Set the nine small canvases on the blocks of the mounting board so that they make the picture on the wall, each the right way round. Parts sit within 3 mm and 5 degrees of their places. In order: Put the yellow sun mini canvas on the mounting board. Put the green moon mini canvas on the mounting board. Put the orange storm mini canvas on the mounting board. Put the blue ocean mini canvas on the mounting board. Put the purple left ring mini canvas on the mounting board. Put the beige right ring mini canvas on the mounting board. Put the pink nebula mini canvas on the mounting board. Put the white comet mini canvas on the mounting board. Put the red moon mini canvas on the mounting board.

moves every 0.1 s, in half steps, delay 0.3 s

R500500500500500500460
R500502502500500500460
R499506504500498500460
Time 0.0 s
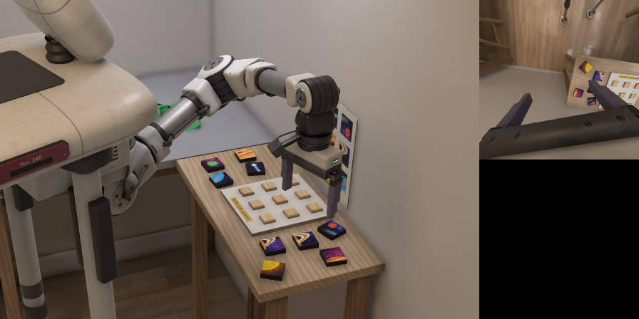C532 R539712555500600499433501574110e495681629

R495520513500492500500
R490538526500486500474
R484560542500480500500
R480578551500474500500
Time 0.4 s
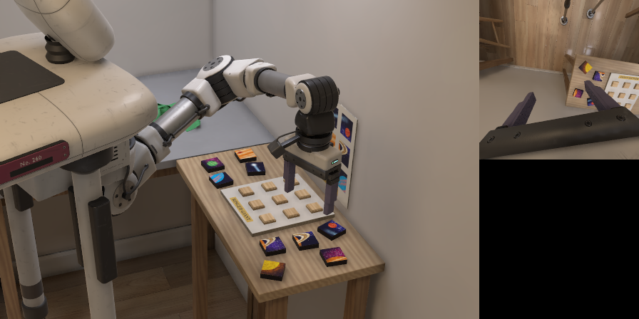C532 R539712555500600499432501574095e495681629

R477586556500470500500
R476590560500468500500
R476596562500468500500
R474606562500468500500
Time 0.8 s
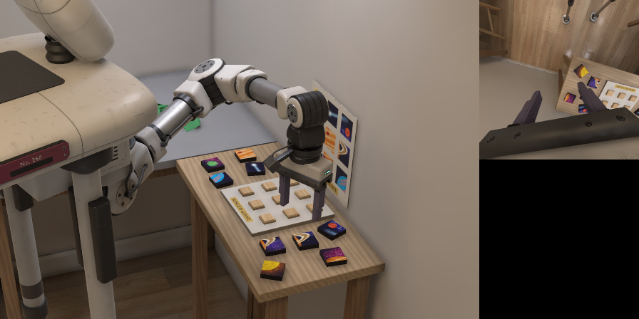C532 R535726564500600499421501562070e489686637

R474618560502468500500
R477632558502468500500
R480632553500472500500
R482620543500478500500
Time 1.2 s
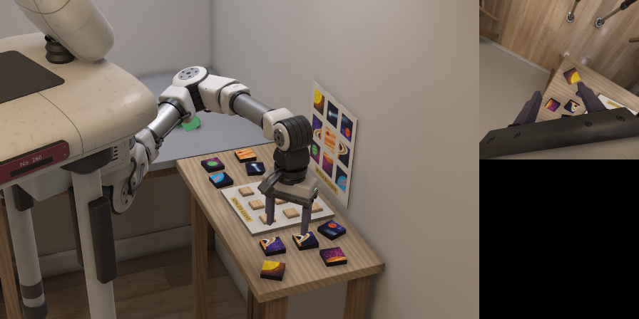C532 R530746576501600499409501542069e478696647

R487592530500486500500
R492562517500492500500
R497532505500496500500
R500512502
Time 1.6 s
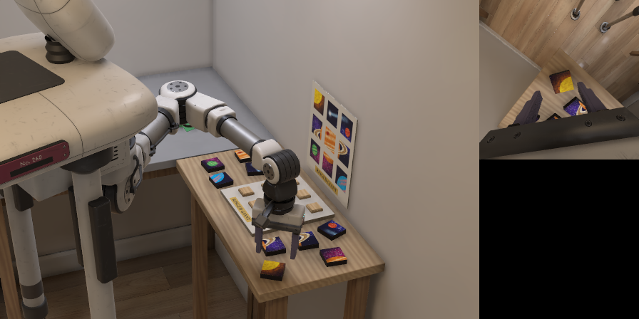C532 R526772586500600500403500525069e468708653

hold
hold
R500500500
R500506500
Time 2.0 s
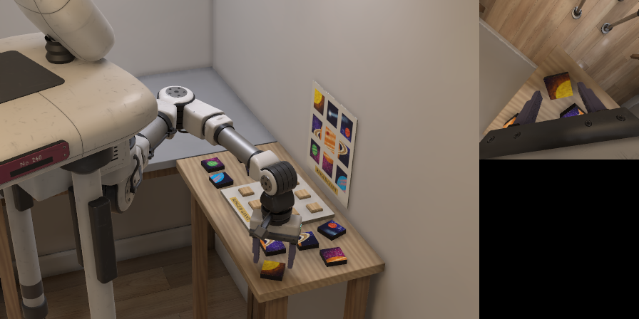C532 R526778588500600500403500522069e466712654

R500514500
R500524500
R500528500
R500522500
R500514500
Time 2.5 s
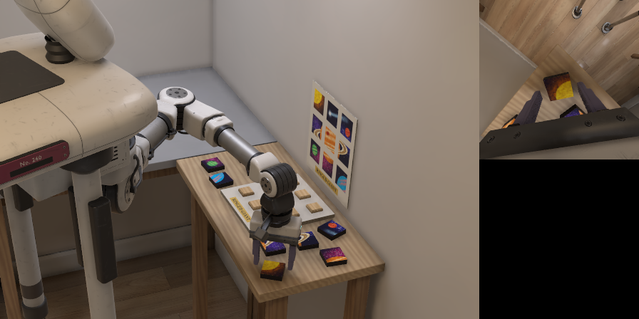C532 R526780588500600500403500522069e466712654

hold
hold
hold
R500500500500498500476
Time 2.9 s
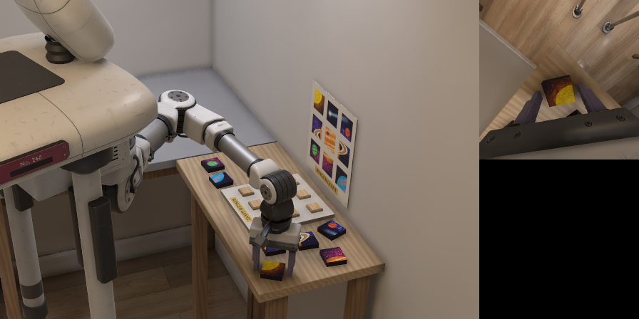C532 R526784588500600500403500522069e466715654

hold
hold
hold
hold
hold
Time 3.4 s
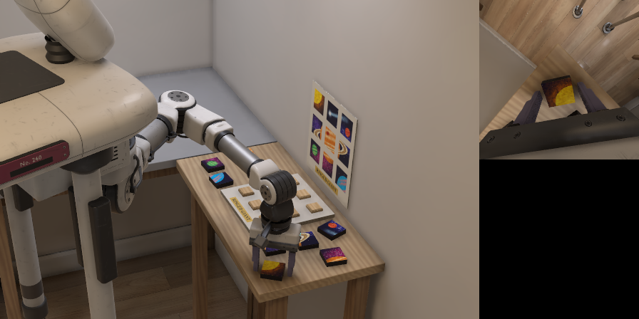C532 R526784588500600500402500521069e466715654

hold
hold
R500490500
R500476500e498494502
R502460502500502500500e497488503
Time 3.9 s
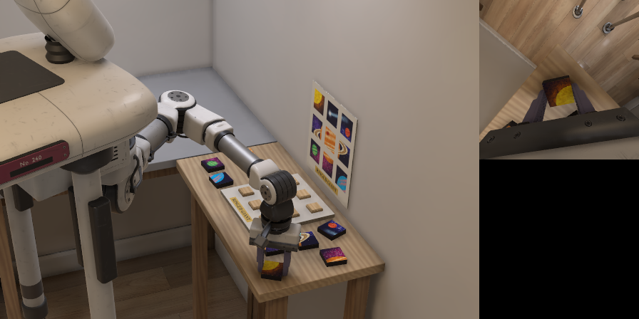C532 R526784588500600500402500521047e466715654

R502452509500504500500
R506454528500508500500
R509464551500514500500
R516478582500524500500
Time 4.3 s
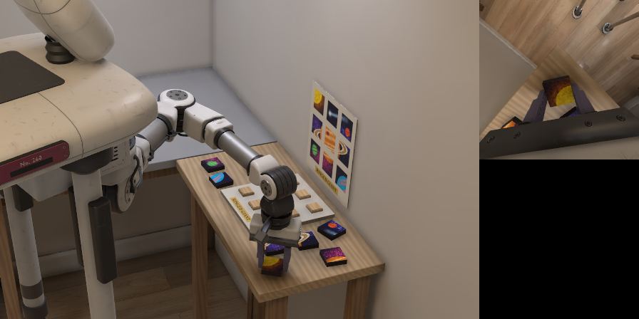C532 R526780588500600500402500522047e466714654

R519492607500532500500
R522500622500536500500
R524500628502536500500
R524500630502538500500e464506506
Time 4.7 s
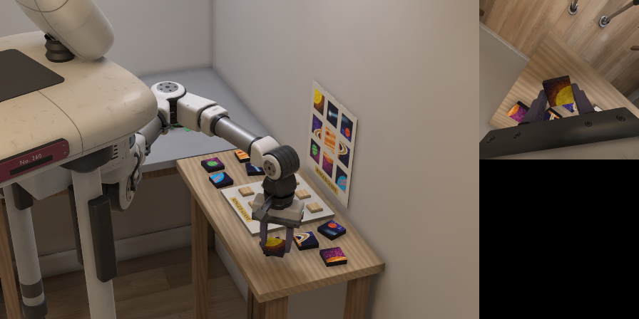C532 R528772597500600500405500532047e460709656

R524500630502538500500e472508504
R524500630500540500500
R526498631500540500500
R524498630502538500500
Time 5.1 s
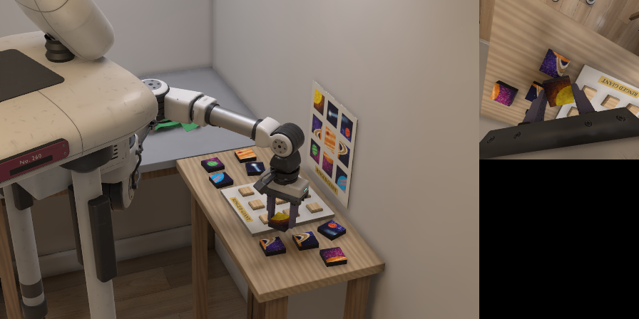C532 R532772623500600500416500554047e450709658

R524502628502538500500
R525504627502538498500
R526506623500538498500
R521510605502532498500
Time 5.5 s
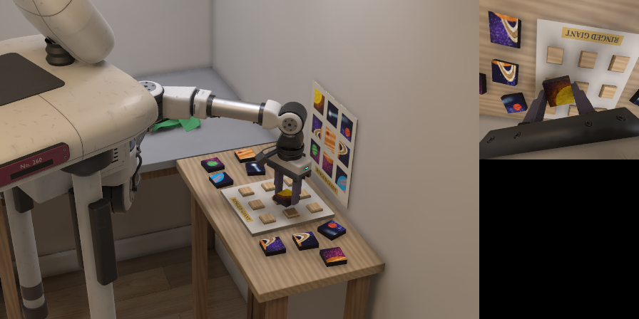C532 R537772650500600500434500575047e447711658

R516514582502524500500
R511514550502516500500
R507510524
R502506509
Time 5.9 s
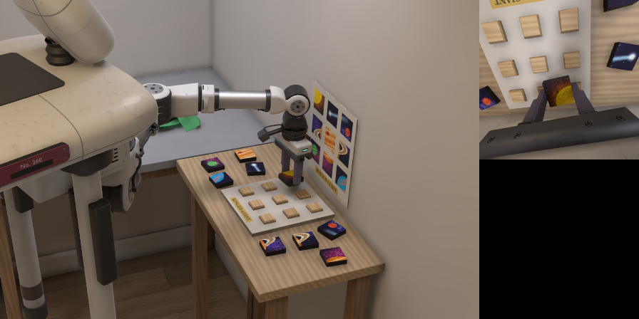C532 R541773674501600500454501589047e452712658

hold
hold
hold
R500504500500502500500
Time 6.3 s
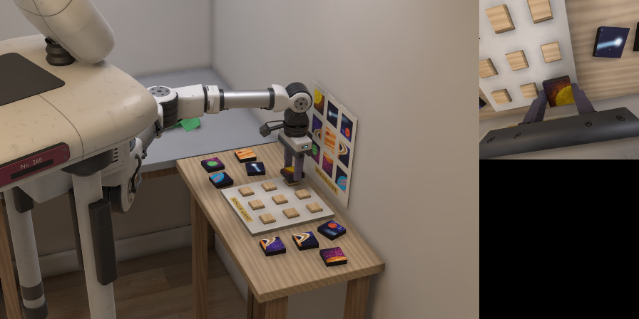C532 R543775681501600500461500592047e456713657

R500512500
R498518500
R500518500
R500514500
R500512500500500498510
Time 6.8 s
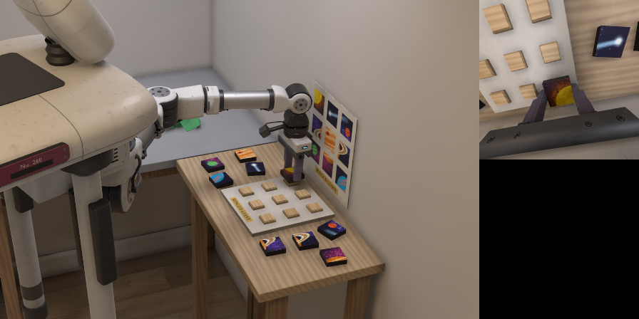C532 R543776681501600500462500592047e456714657

hold
R500504500500500500500
R500502500
hold
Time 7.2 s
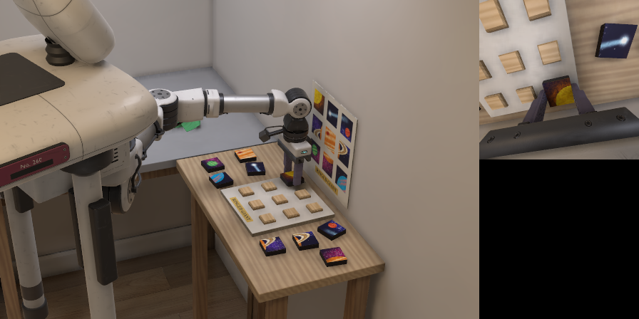C532 R543779681501600501462500592047e455715657

hold
hold
R500492500
R500484500500500500512
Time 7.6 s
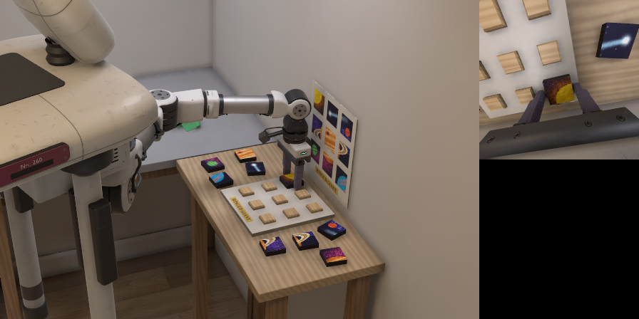C532 R543780681501600500462500592057e455716657

R498474502500498500500
R491468504500492500500
R473470512500476500500
R448476523500456500500
R415488538500430500500
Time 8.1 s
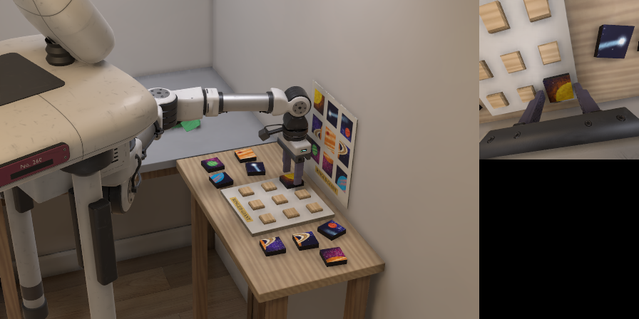C532 R542777681501600501461500592057e455714657

R392494550500408500500
R374500558500394500500
R370502559500388500500
R370506559498386500500
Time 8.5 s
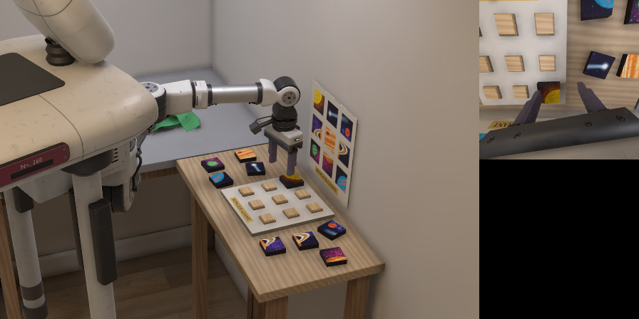C532 R533772686501600501436500577069e446711659

R375508556498390500500
R393514548500408500500
R415518538500428500500
R448518523500454500500
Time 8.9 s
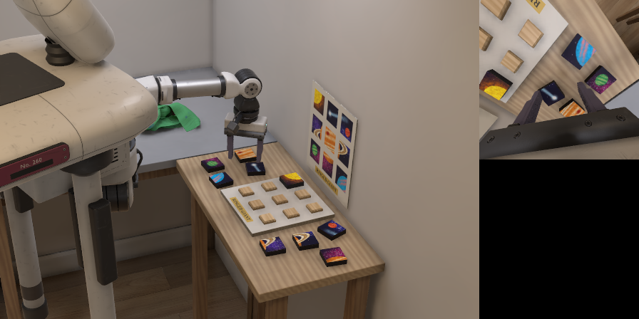C532 R507772697500600501401500511069e425710659

R473514512500476502500
R491506504500492502500
R498502502
hold
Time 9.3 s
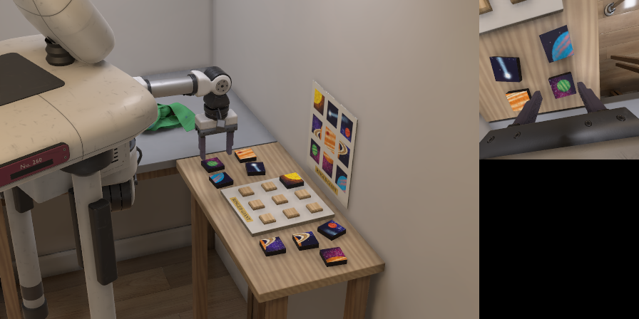C532 R489775705501600500409501459069e413711656

hold
R500508500500500500500
R500518500
R500530500
R500534500
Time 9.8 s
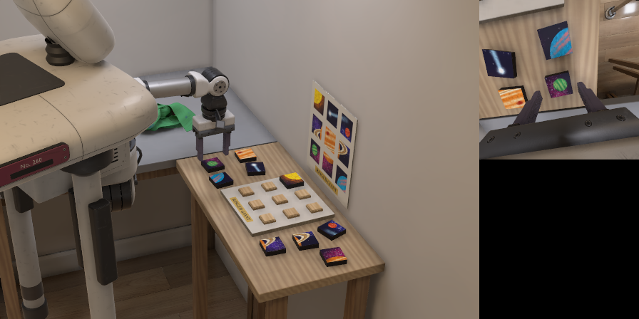C532 R488776706500600500410500456069e413711656

R500530500
R498520500
hold
R500502500
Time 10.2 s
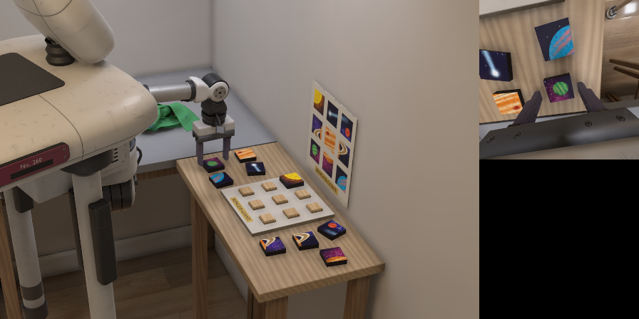C532 R488781706500600500411500455069e413714656

hold
R500500500500498500476
R500500500
hold
hold
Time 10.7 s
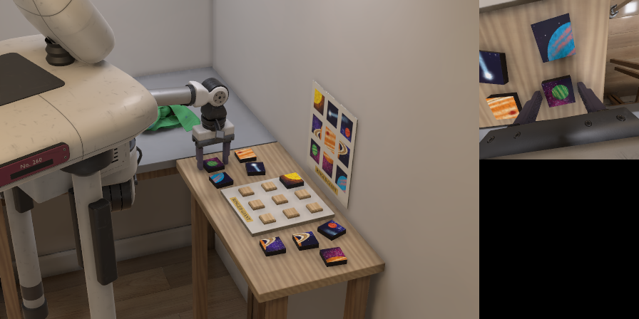C532 R487784706500600500411500455069e413715656

hold
hold
hold
hold
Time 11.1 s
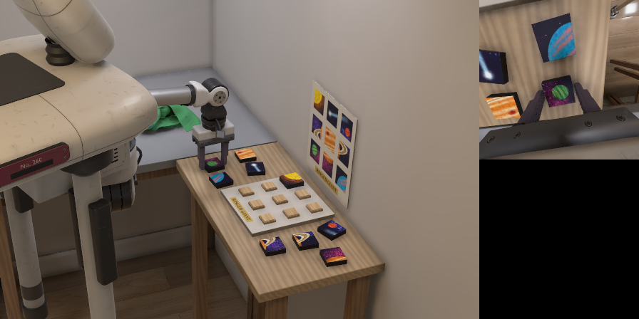C532 R487784706500600500411500455051e413715656

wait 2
R500490500
R500476500e496496499
R500460498500498500500
R501452496500494500500
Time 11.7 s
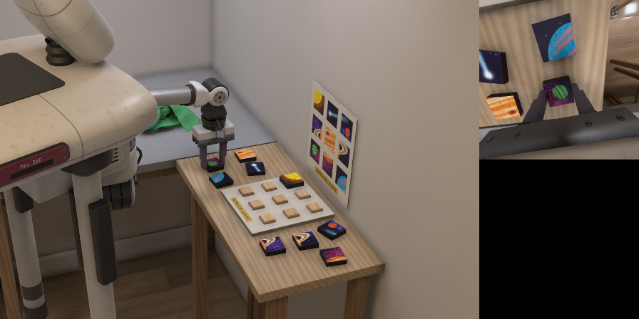C532 R487784706500600500411500455047e413715656

R506452491500478500500
R512462482500458500500
R519480471502432500500
R523492462502412500500
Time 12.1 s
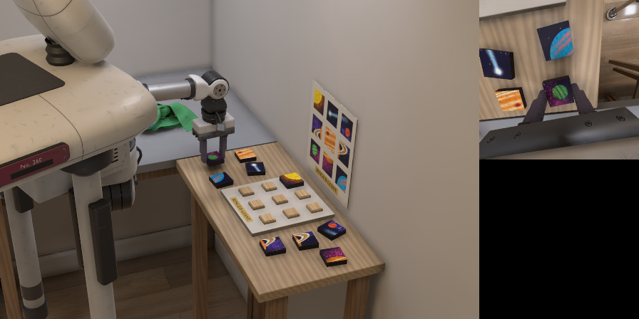C532 R488777706500600500412500453047e413713656

R526500457502400500500
R529500455500394498500
R529500455500392498500
R529500455500392500500
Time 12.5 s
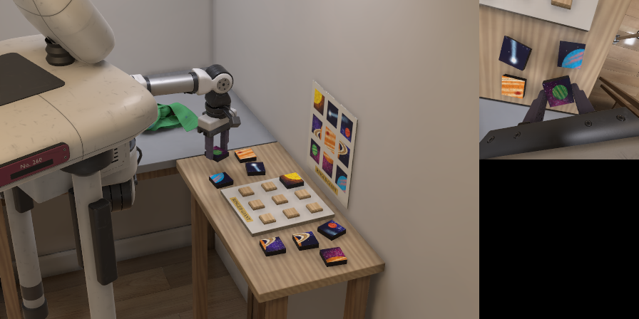C532 R491772700500600500439500420047e413709656

R529502453500392500500
R529502453500392500500
R527500453500392500500
R529498455502390500500e516498504
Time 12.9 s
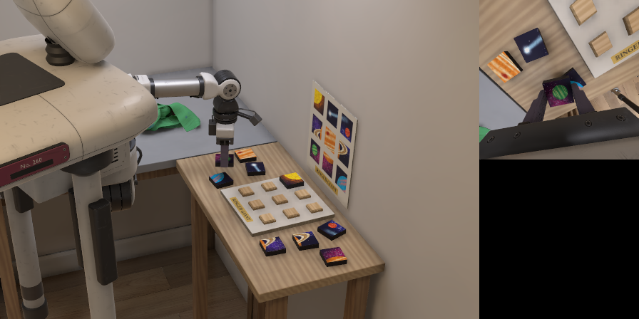C532 R497772691500600500509500400047e414707656

R529500455502390500500e514498503
R529502453500392498500e518490502
R529504455500394498500e516488502
R526504457500398500500e520492502
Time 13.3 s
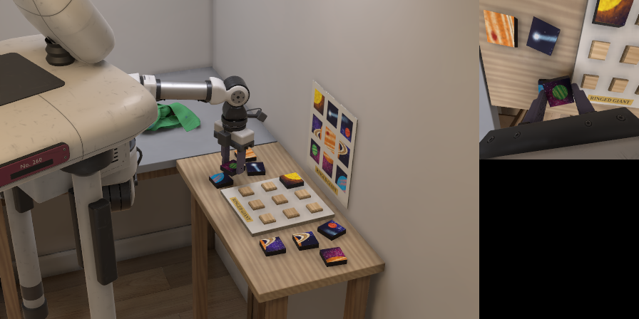C532 R502772682499600499575500434047e417706657

R523508462500412500500e516498504
R519514471500430500500
R512512482500456500500
R506510491500476500500
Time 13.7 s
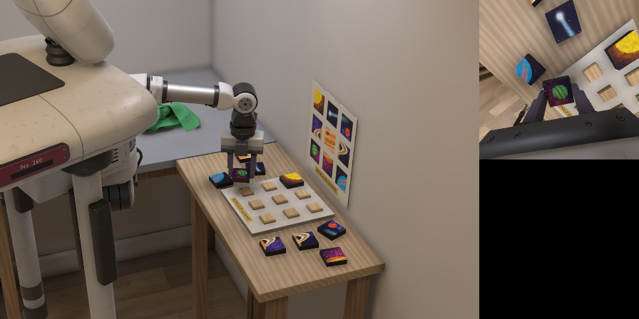C532 R508772673500600499600500502047e420704657

hold
hold
hold
R500506500
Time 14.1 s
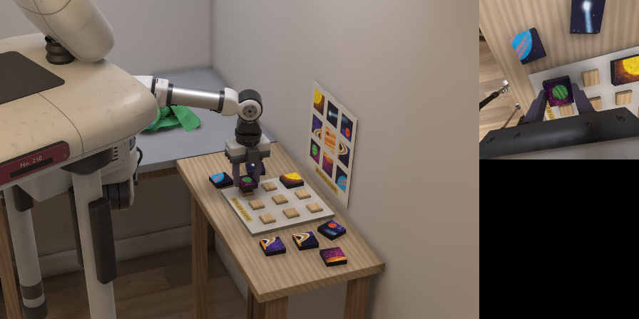C532 R511775668500600499593500537047e422704658

R500512500500498500500
R502516500
R502518500
R500516500
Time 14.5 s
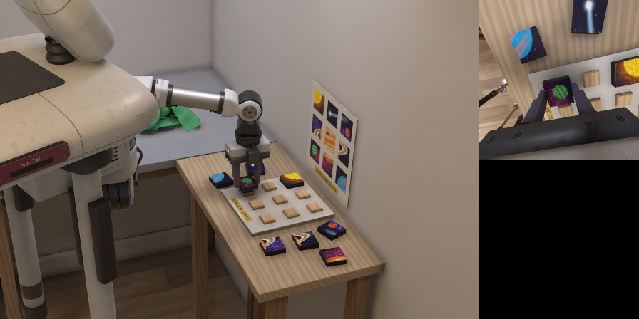C532 R511776668500600499593500538047e422704658

R498512500500500500510
hold
R500502500
hold
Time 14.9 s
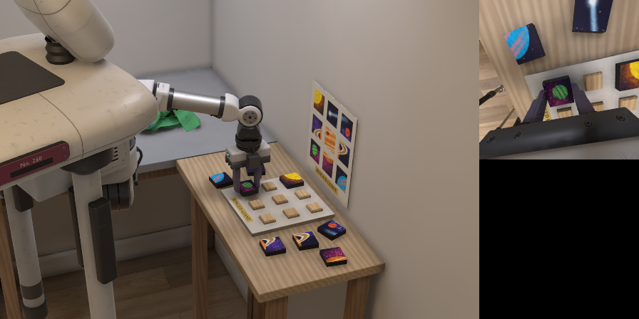C532 R511779668500600499592500539047e423706658

hold
hold
R500492502
R500484502500500500512
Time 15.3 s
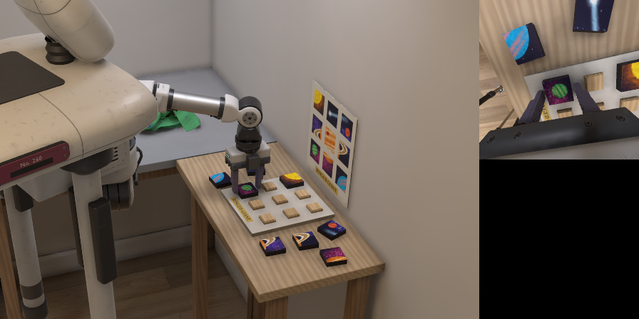C532 R511780668500600499592500539057e423707658

R499474504
R500470508
R500472527
R502478548500502500500
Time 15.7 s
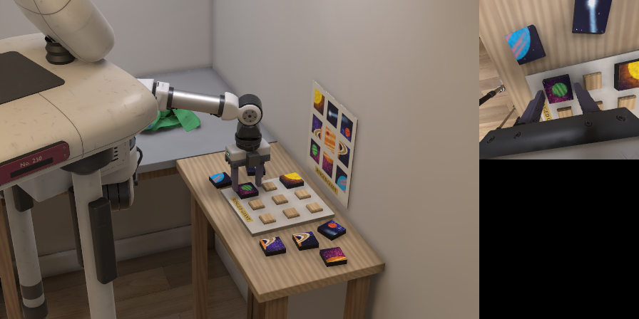C532 R511778669500600499592500539057e423706658

R501486576
R500494600500504500500
R500500617502504500500
R501502623502506500500
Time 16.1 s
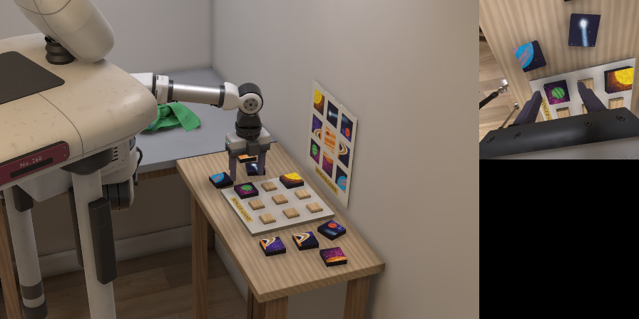C532 R511773674500600499592500538069e423703658

R501504623
R500508619502504500500
R500514600
R500518580502504500500
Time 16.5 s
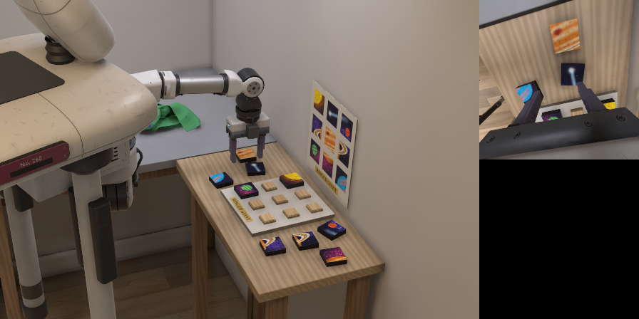C532 R511772699500600499594500535069e430705659

R501516551
R500512527
R500508510
hold
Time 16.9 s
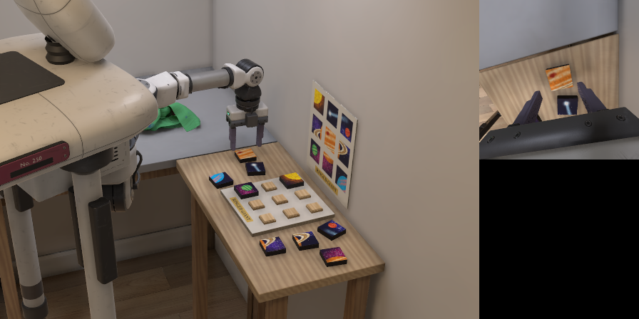C532 R511775718500600499594500533069e442710659

hold
hold
R500508500
R500520500
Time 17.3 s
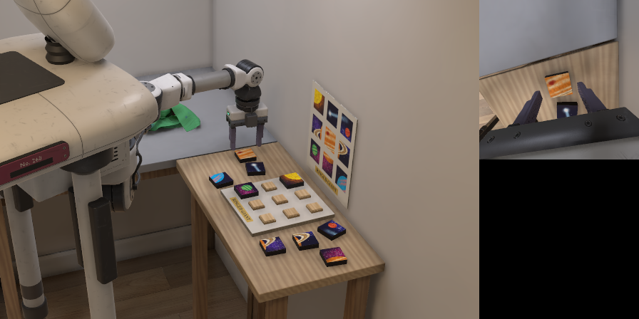C532 R511776720500600499594500533069e445711659

R500532500
R500534500500502500500
R500530498
R500520500
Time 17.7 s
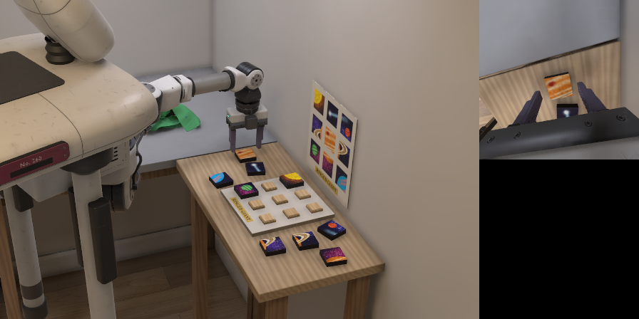C532 R511778720500600500594500533069e445712659

R500510500
hold
hold
R500500500500500500476
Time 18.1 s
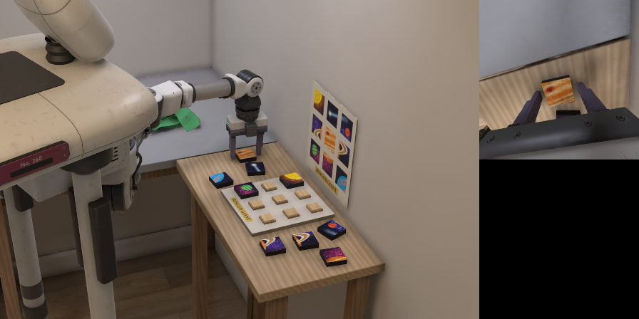C532 R511784720500600500595500532069e446715659

hold
hold
hold
hold
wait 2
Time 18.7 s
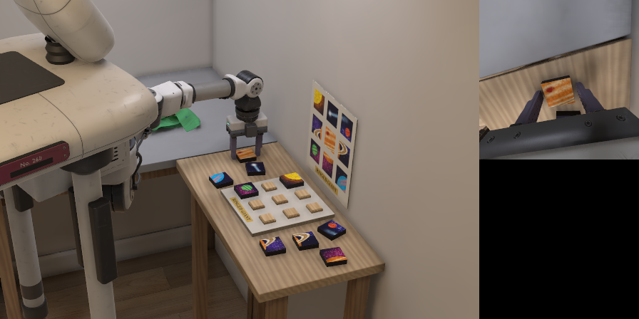C532 R511784720500600500595500532057e446715659

hold
R500490500
R500476500
R500460498
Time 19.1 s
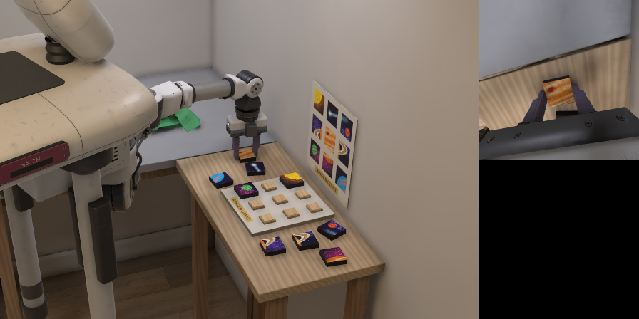C532 R511784720500600500595500532047e446715659

R502450492500504500500
R510454476500518500500
R519462453500534500500
R527480426500552500500
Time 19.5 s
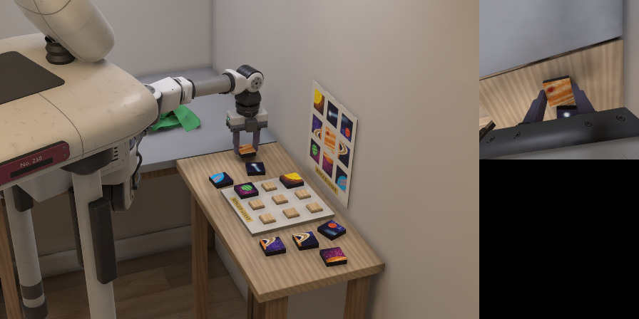C532 R511779719500600500595500532047e445713659

R534492405500568500500
R541500390498578500500
R542502385498582502500
R543502383498584502500
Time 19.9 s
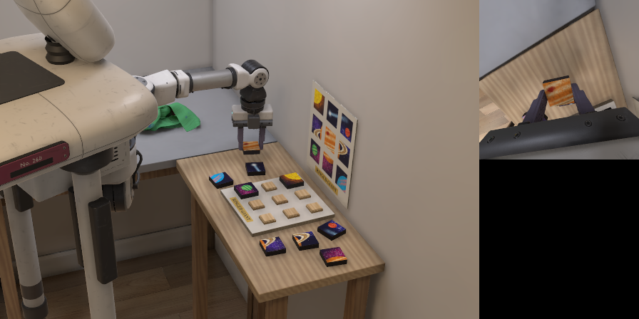C532 R515772708500600501600500505047e441708659

R543502383498584502500e506506499
R542502385498582500500
R542506388498578500500
R536508406498568500500
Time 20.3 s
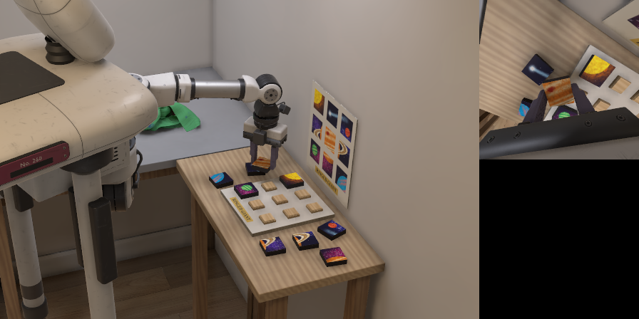C532 R524772685500600501586500449047e438706659

R527512424498552502500
R516512454498532502500
R510508476500518500500
hold
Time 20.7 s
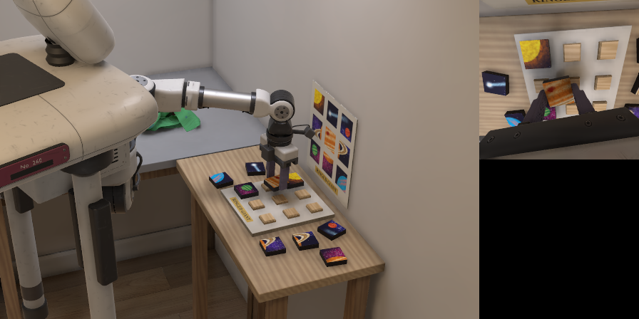C532 R532773664500600501549500413047e442707659

hold
hold
hold
R500506500
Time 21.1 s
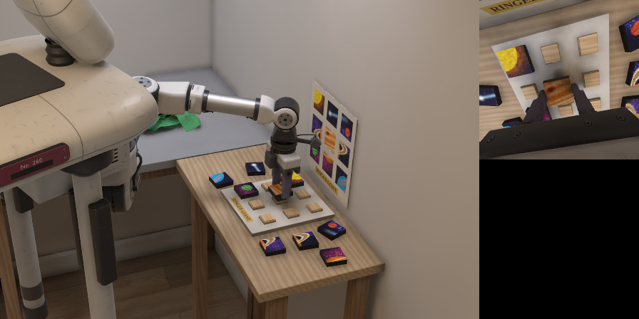C532 R533775659500600501539500408047e444708659

R500514498
R500520498
R498520500
R498516500
R500512500500500500510
